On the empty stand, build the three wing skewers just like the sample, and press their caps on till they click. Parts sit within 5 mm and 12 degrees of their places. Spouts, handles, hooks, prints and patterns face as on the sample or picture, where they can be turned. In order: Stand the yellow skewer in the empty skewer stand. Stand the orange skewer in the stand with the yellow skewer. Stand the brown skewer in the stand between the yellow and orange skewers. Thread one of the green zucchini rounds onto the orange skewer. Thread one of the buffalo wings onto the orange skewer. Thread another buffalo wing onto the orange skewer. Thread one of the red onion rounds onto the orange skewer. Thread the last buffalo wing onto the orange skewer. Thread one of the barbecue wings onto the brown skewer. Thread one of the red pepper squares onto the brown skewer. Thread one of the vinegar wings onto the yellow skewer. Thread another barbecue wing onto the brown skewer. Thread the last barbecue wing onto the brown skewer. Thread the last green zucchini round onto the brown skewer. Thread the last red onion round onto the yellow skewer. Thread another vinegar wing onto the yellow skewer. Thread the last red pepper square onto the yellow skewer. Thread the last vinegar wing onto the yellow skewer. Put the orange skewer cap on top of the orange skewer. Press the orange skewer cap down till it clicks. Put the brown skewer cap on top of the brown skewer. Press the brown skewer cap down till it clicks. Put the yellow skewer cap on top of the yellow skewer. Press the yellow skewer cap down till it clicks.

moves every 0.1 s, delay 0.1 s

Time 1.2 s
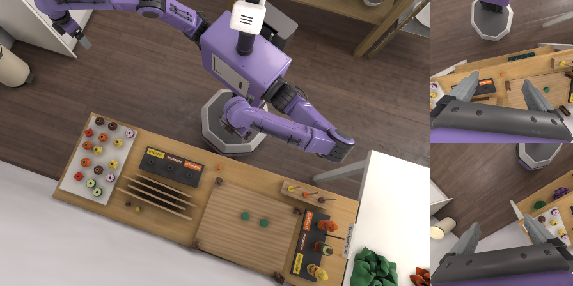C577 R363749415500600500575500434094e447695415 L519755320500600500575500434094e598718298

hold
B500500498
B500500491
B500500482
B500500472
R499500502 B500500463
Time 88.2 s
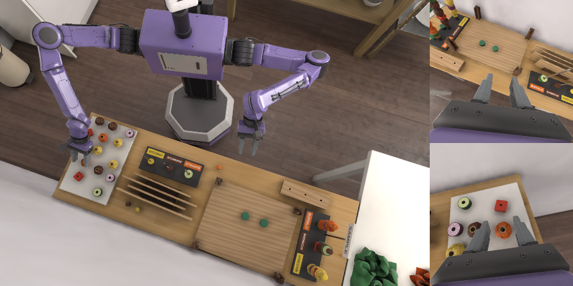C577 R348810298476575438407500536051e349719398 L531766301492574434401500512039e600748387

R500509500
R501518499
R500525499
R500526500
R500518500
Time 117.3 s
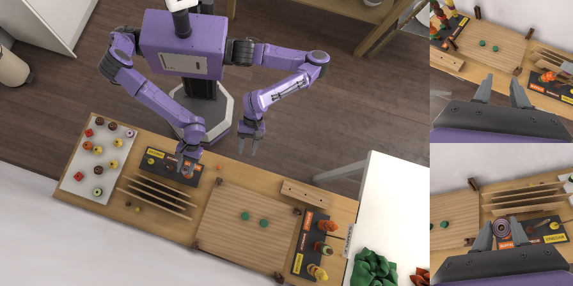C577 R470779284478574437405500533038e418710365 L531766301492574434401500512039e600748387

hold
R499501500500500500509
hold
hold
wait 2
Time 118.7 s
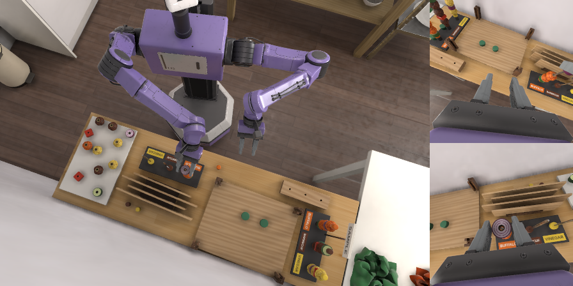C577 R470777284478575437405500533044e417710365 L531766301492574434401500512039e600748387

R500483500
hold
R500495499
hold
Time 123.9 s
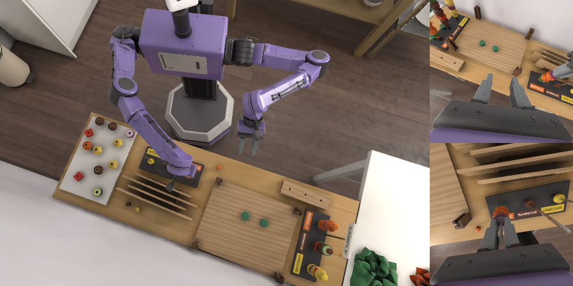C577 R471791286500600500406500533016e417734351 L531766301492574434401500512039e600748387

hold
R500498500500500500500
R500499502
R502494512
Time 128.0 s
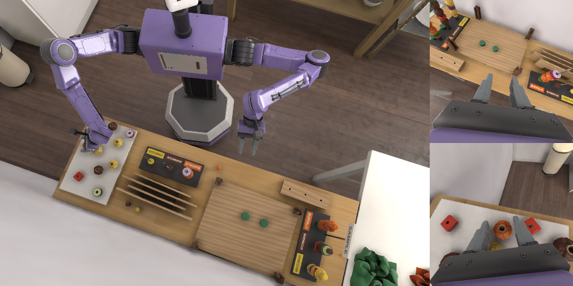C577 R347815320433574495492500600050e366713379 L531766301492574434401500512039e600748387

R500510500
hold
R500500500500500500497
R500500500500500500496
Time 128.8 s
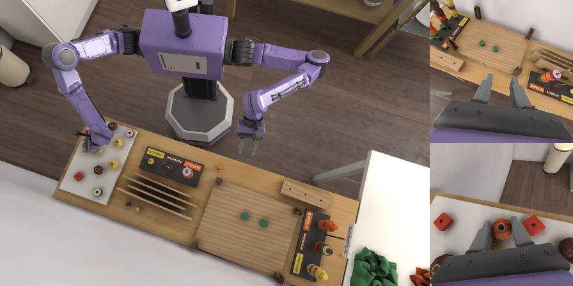C577 R347819320433574495492500600043e367715376 L531766301492574434401500512039e600748387

hold
R500500500
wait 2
R501486500500500500495e497494509
R503471499e498487516
R512453496500498500495e502478523
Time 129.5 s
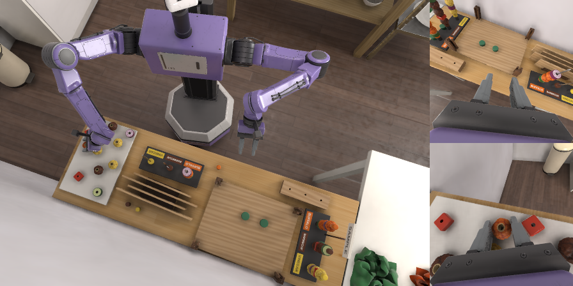C577 R347818320433574495492500600041e367715376 L531766301492574434401500512039e600748387

R523444493500495500505e508474523
R538445488500489500500e512474520
R550450484500483500505e515477516
R558457481500480500500e517481511
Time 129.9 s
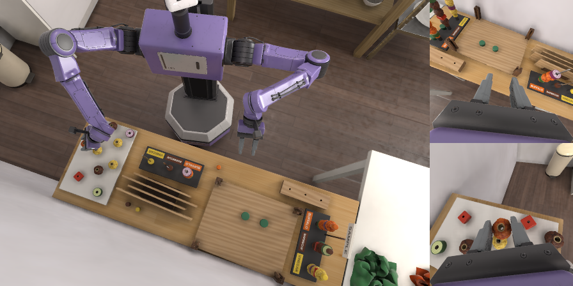C577 R355801317434574490485500599040e368708383 L531766301492574434401500512039e600748387

R562460480500479500500e518483507
R563462480500479500500e518486504
R564463480500479500500e518488502
R565465479500479500500e518490500
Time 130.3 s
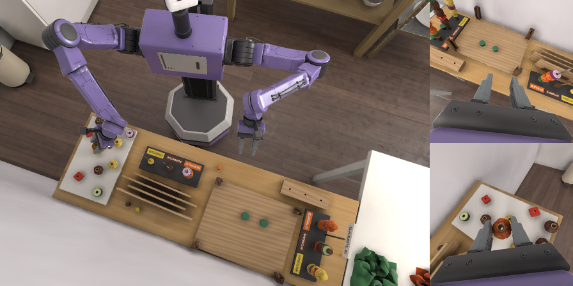C577 R374788311438574475463500593040e374702386 L531766301492574434401500512039e600748387

R566467479500479500500e519492497
R568470479500479500500e519494494
R569474478500478500500
R571478478500477499500
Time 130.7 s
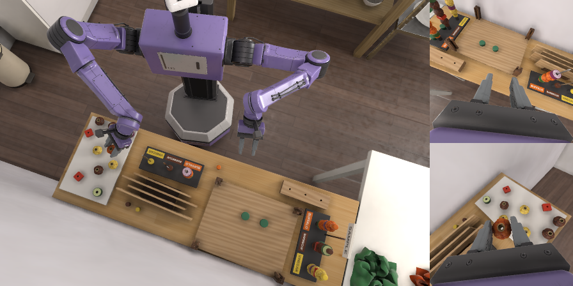C577 R396777305445574462443499582040e380699386 L531766301492574434401500512039e600748387

R572480478500477499500
R573483478500477499500e521502483
R574486478500477499500e522505480
R575489478500476499500e522508478
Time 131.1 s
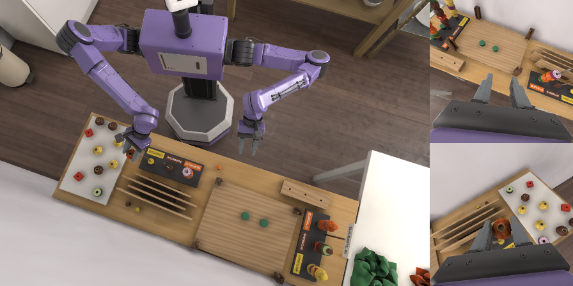C577 R418771298456574450424499565040e387698382 L531766301492574434401500512039e600748387

R575492478500476499500e524510477
R575495478499476500500e525513476
R575498478499477500500
R575502478499483499500
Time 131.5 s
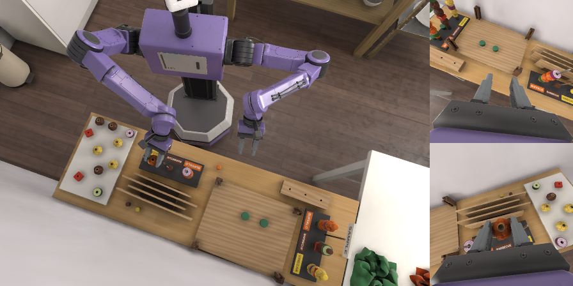C577 R442768291470574440410499544040e395701375 L531766301492574434401500512039e600748387

R572507479
R562510482
R549511486e541518483
R530508492
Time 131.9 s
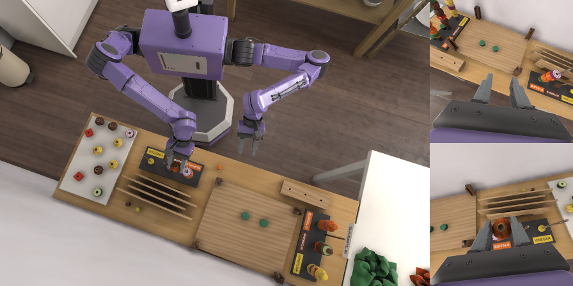C577 R464770285478575437406499533040e409706368 L531766301492574434401500512039e600748387

R515504496
hold
hold
hold
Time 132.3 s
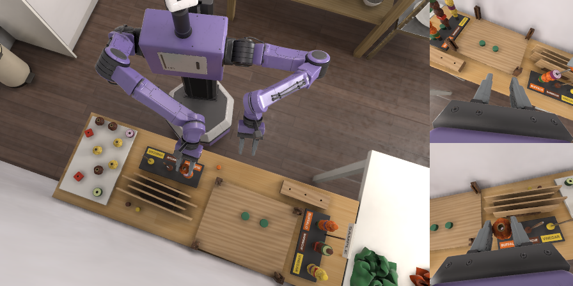C577 R470772284478574437406500533040e415709365 L531766301492574434401500512039e600748387

hold
R499505499
R498511499
R498519500
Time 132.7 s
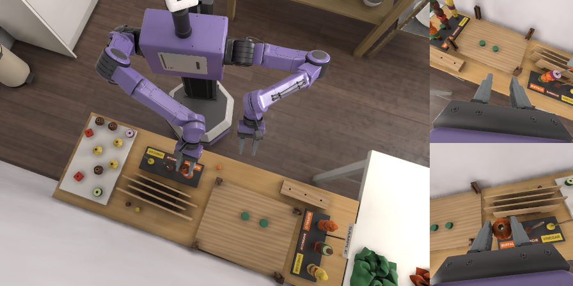C577 R470772284478574437406500533040e415709365 L531766301492574434401500512039e600748387

R499524500
R500531500
R500536500e505512491
R500535501e504513491
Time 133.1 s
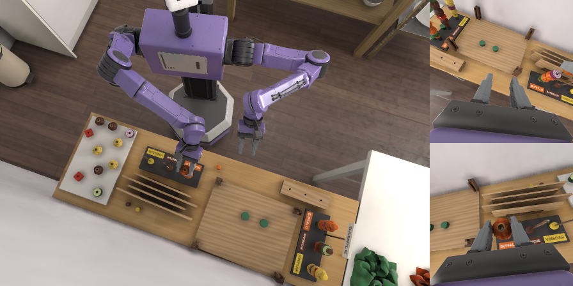C577 R470779284478574437406500533040e416711364 L531766301492574434401500512039e600748387

R500529500
R499518500
hold
hold
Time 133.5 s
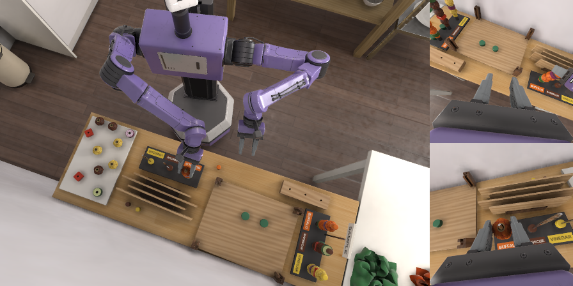C577 R470788284478574437406500533040e418714361 L531766301492574434401500512039e600748387

hold
hold
R500500499500500500500
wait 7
R500500500500500500511
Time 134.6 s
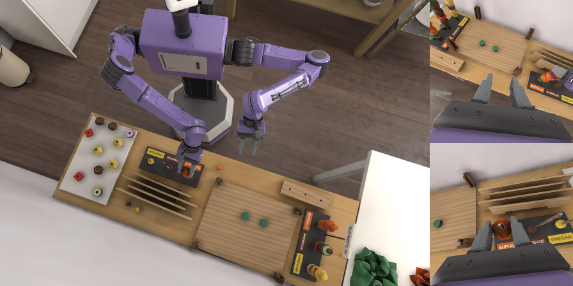C577 R470788284478574436406500533040e418714361 L531766301492574434401500512039e600748387

hold
hold
R500493503
R502481506501500500500
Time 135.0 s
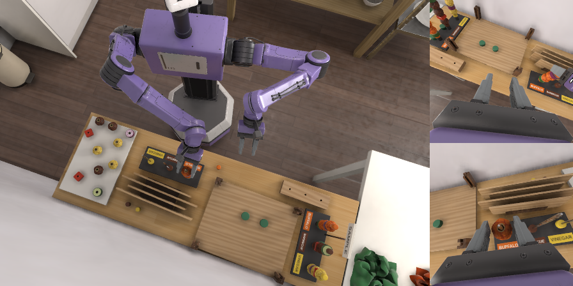C577 R470788283478574436406500533051e418714361 L531766301492574434401500512039e600748387

R499464511
R495448515e485477517
R479447515e472475520
R459456513e459477520
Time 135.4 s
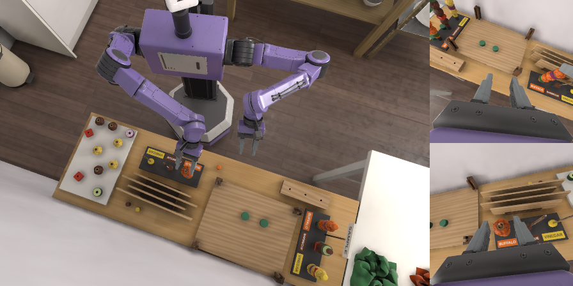C577 R469776287478574437406500533051e416710365 L531766301492574434401500512039e600748387

R440475508500501500500e448483519
R428490504500502500500e443489517
R424502501e441496516
R423508500e442502516
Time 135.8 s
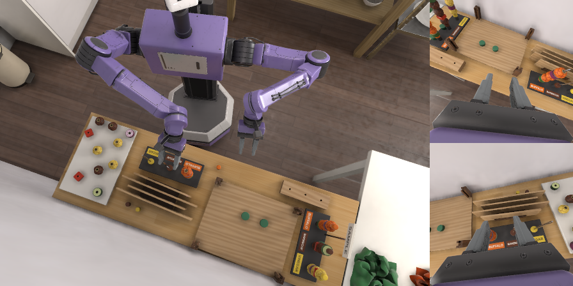C577 R452768289478574437406501534051e401703371 L531766301492574434401500512039e600748387

R424513500501502501500e443506516
R424516501e445511516
R426521501e448514516
R427525500500502500500e450518517
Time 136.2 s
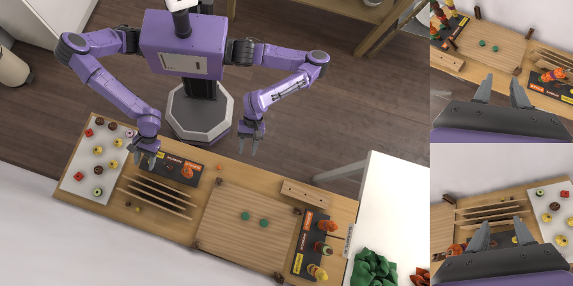C577 R427772289476574437406500535051e383705376 L531766301492574434401500512039e600748387

R429530500500502500500e453521516
R431534500500502500500e456524516
R433537501500502500500e459527515
R435540501e461529515
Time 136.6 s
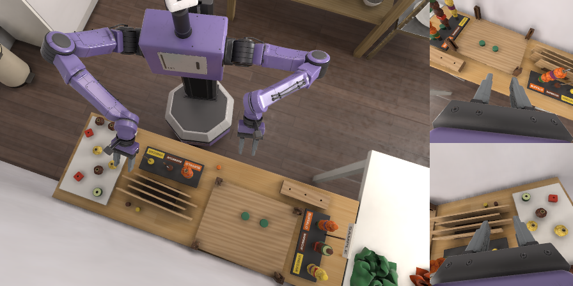C577 R405781289476574438407500537051e367711381 L531766301492574434401500512039e600748387

R436541501500502500500e464531515
R436542500e467532515
R436543500e470532516
R437543500500502501500e473532515
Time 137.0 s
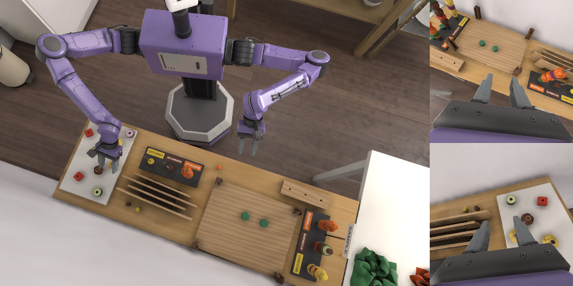C577 R384794289475574438408500538051e355720386 L531766301492574434401500512039e600748387

R444542501
R455538502
R470529502
R484517501500500500500
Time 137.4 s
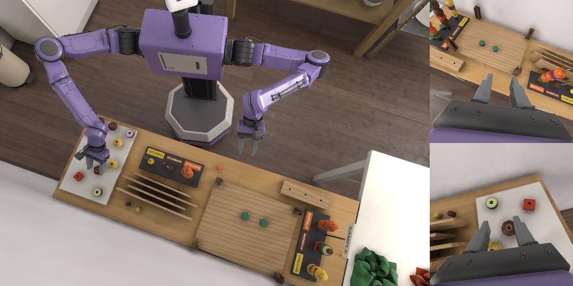C577 R367807289473574439408500540051e347730390 L531766301492574434401500512039e600748387

hold
hold
hold
R498509500
R497518501
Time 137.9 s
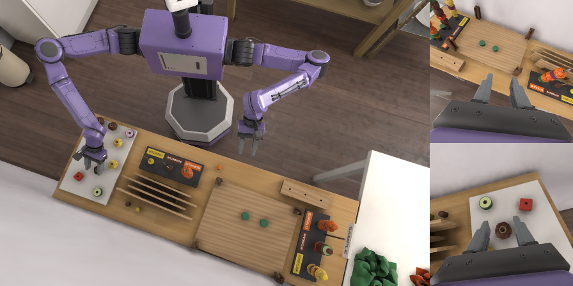C577 R364810289473574439408500540051e346732390 L531766301492574434401500512039e600748387

R497526501
R498526501
R499519500
hold
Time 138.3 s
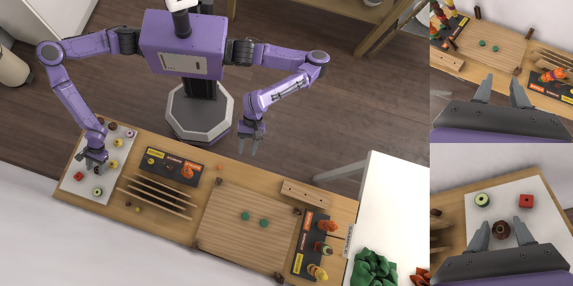C577 R363816289473574439408500540051e346734388 L531766301492574434401500512039e600748387

hold
R500500500500500500497
R500500500500500500496
hold
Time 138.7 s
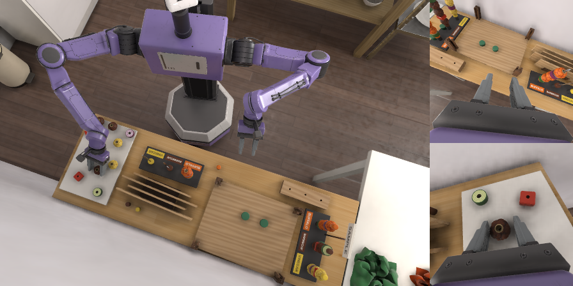C577 R363819289473574439408500540050e346735387 L531766301492574434401500512039e600748387

R500500500500500500497
hold
R500500501500500500497
hold
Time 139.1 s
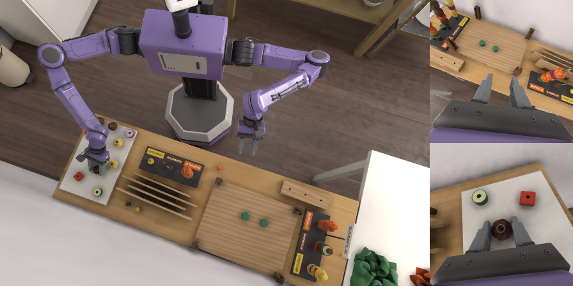C577 R363819289473574439408500540044e346735387 L531766301492574434401500512039e600748387

R500500500500500500497
hold
hold
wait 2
R502487500500500500496e498497506
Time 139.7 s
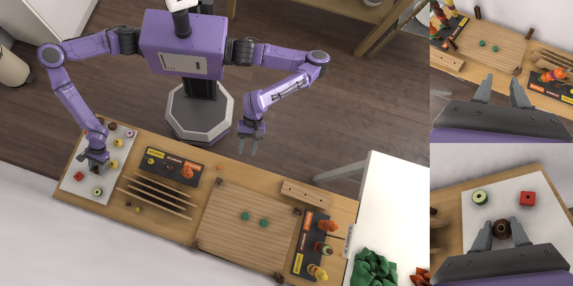C577 R363819289473574439408500540039e346735387 L531766301492574434401500512039e600748387

R506473501e498493509
R519460501
R534455501500499500500
R548456501500498500506
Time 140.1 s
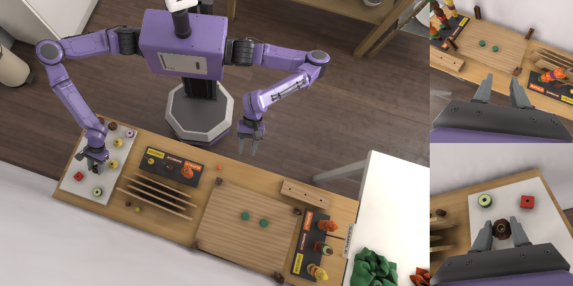C577 R366811289474574439408500540038e346733389 L531766301492574434401500512039e600748387

R556457501500498500500
R559459501500498500500e523471487
R560461502500498500500e526472486
R560461502500498500500e528473486
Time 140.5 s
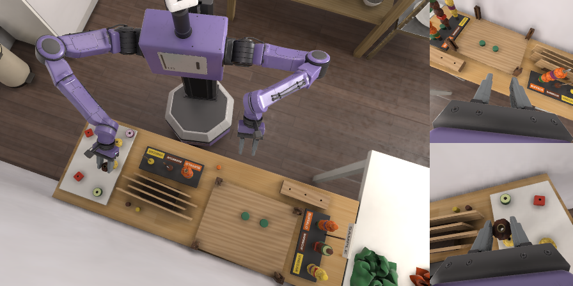C577 R383797289475574438407500538038e352724387 L531766301492574434401500512039e600748387

R560461501500498500500
R560460501500498500500
R560460501500498500500
R560460502500498500500e536475490
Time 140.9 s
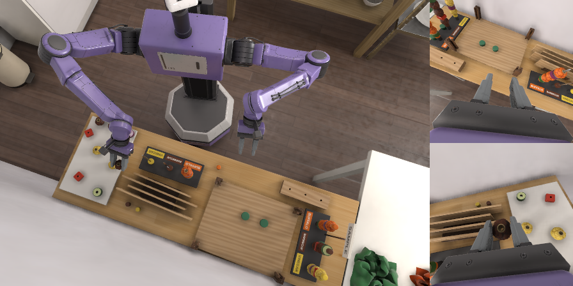C577 R402785290476574437407500536038e361715382 L531766301492574434401500512039e600748387

R561462502500498499500e537478490
R563466502500498499500e539481488
R565473501500498500500e544482487
R568483501500498500500e549486484
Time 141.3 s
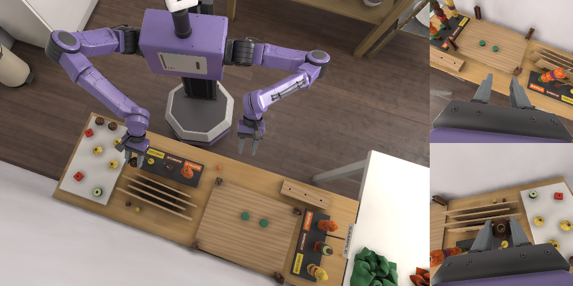C577 R422773291477574437406500534038e373707379 L531766301492574434401500512039e600748387

R568493501e551490483
R560501502e546495484
R547506502
R529506502
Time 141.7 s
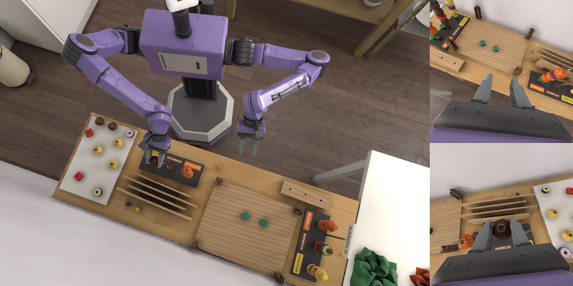C577 R443771291477574437406499533038e389703374 L531766301492574434401500512039e600748387

hold
R504501500
hold
hold
